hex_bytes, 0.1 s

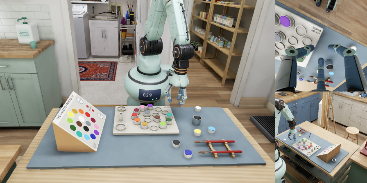R 213 495 886, -1 100 0, 100 1 -4, 43, tips 0 -30 147, 26 15 146, -26 15 147. Base. Camera 591, 1 45 89, 100 -3 0

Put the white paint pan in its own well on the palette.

85A905812800808829B1E800800800800800800800800800800800800
